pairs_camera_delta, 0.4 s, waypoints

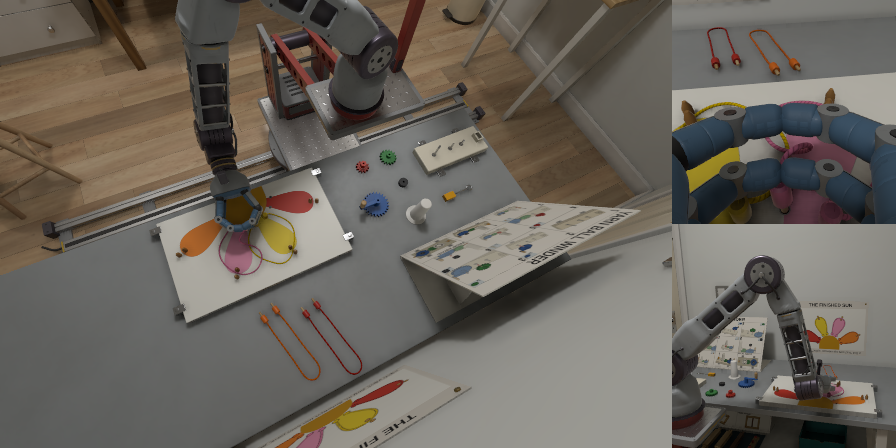R -226 17 741, 30 95 1, -94 30 -19, 0, tips 18 -6 132, 18 5 133, -18 5 131, -18 -9 131. Base. Camera 790, 9 -34 -94

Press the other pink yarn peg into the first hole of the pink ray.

position x=-4 y=-3 z=+3 rotation rx=+0.1 ry=+0.0 rz=+0.0 thumb thumb_x=+0 thumb_y=+7 thumb_z=-5 index index_x=+0 index_y=-12 index_z=-7 middle middle_x=+0 middle_y=-9 middle_z=-5 ring ring_x=+0 ring_y=+8 ring_z=-5
